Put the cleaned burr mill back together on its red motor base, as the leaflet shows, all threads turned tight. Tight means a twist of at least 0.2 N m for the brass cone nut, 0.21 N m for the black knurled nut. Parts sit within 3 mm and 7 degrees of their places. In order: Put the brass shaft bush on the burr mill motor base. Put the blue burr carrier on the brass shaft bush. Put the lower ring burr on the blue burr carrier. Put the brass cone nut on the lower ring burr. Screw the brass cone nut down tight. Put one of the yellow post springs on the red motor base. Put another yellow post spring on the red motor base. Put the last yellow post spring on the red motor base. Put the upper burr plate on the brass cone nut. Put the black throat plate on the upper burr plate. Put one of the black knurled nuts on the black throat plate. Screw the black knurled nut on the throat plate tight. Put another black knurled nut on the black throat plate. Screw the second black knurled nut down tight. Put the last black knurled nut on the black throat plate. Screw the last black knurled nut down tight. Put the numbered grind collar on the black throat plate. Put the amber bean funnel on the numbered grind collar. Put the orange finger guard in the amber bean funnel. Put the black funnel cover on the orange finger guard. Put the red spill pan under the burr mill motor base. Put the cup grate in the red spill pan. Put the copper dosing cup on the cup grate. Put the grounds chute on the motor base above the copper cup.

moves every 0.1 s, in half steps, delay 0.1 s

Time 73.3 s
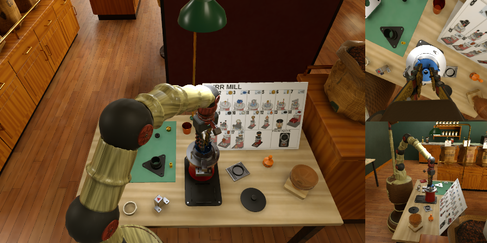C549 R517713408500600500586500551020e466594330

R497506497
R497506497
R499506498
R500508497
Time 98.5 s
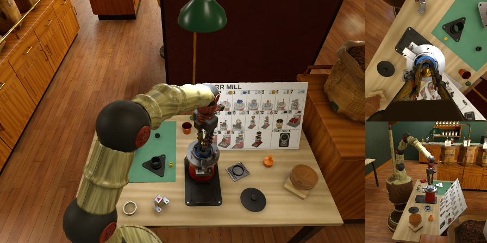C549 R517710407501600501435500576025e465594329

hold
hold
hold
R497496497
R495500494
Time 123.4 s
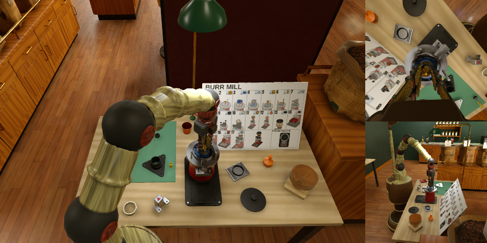C549 R517717407499600500424500434025e467596331

R497498497500608500500
R497498497500602500500
R497498497500592500510
R497498497500564500506
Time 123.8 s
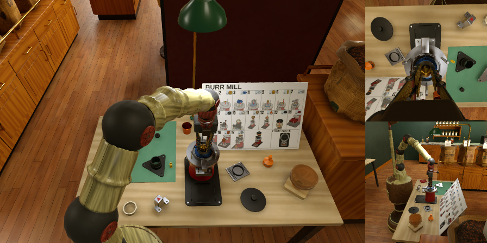C549 R517717407500600501400500505025e467596331

R497498497500534500500
R497498497500506500500
R497498497500482500500
R497498497500450500500
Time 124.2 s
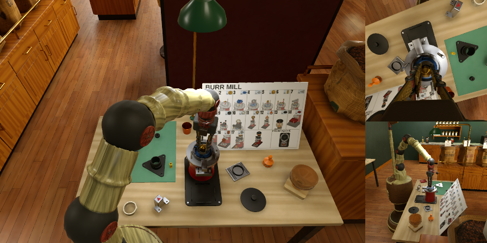C549 R517717407500600501403499525025e467596331

R497498497500420500500
R497498497500400500500
R497496497500390500500
R500496497500388500500
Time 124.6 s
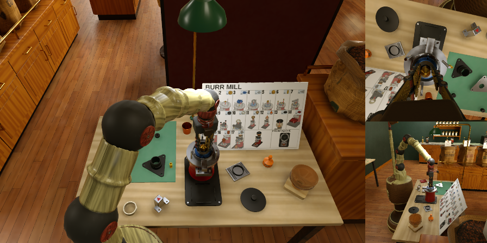C549 R517717407499600500403500476031e467596331

R500496497501390502500
R500496497501390502500
R500496497502390499500
R500496497502390499500
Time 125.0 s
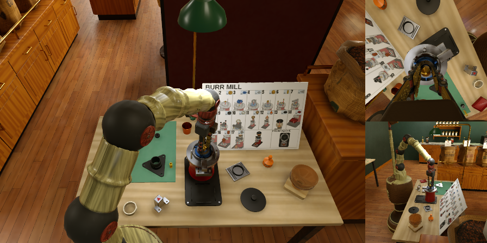C549 R517717407499600500460500408031e467596331

R497496497500390500500
R499496498500390500500
R500498497500390500500
R500498497500390500500
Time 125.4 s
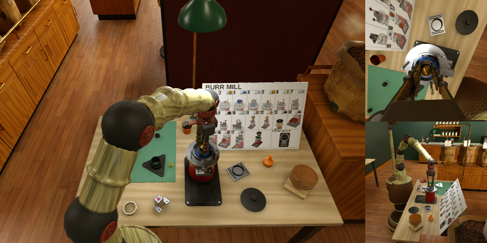C549 R517717407500600500539500408031e467596331

R499496496500390500500
R497496497501390502500
R499496498501390502500
R500496497502390499500
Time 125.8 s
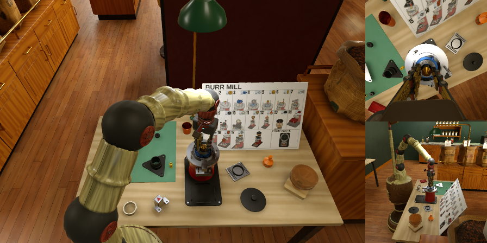C549 R517717407499600500593501464031e467596331

R500496497502390499500
R497496497500390500500
R499496498500390500500
R500498497500390500500
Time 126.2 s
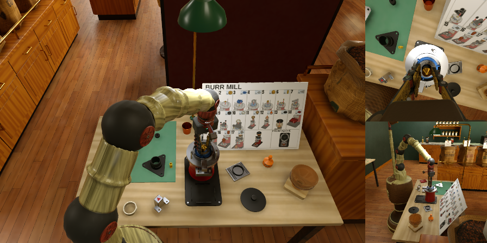C549 R517717407499600500590500543031e467596331

R500498497500390500500
R500496497502390499500
R497496497503390500500
R497496497501390502500
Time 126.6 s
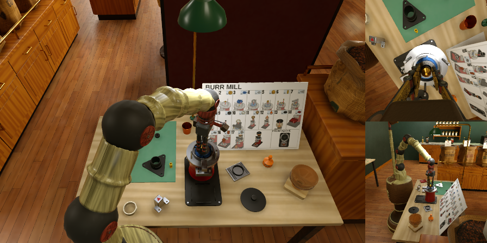C549 R517717407500600500531500595031e467596331

R500496497500390500500
R500496497502396499500
R497498497500408500479
R497496497500436500500
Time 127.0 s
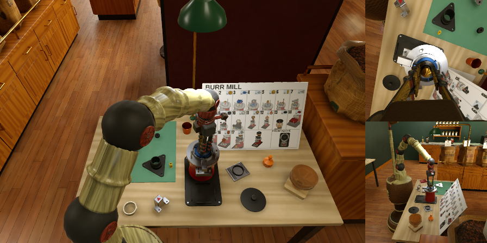C549 R517717407500600501455499589031e467596331

R499496498500464500500
R500496497500484500500
hold
hold
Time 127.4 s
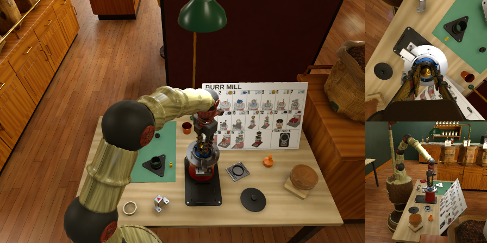C549 R517717407500600500434500575031e467596331

hold
hold
hold
hold
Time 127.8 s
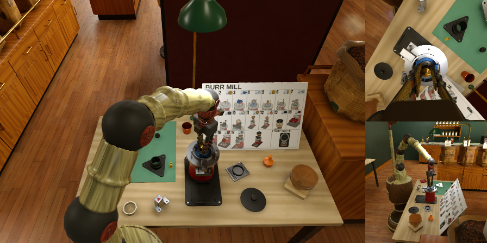C549 R517717407500600500435500576026e467596331

R499496498503508500500
R499496498503522500500
R499496498500552500500
R499498498500580500500
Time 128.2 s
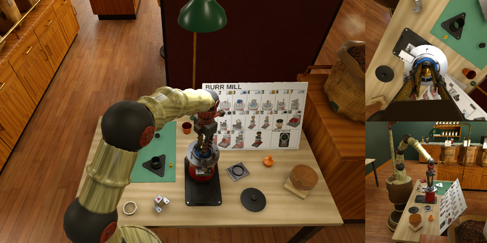C549 R517717407500600501444499583026e467596331

R499498498500598500500
R500498497500606500500
R499498496500610500500
R499498496500610500500
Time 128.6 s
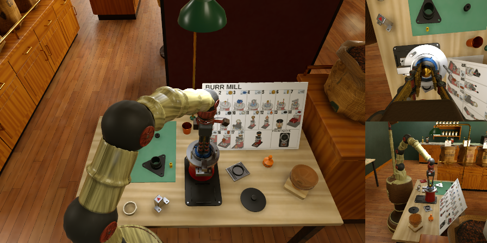C549 R517717407500600501513499599026e467596331

R499498496500610500500
R499498496498610501500
R499498496498610501500
R498498494500610500500
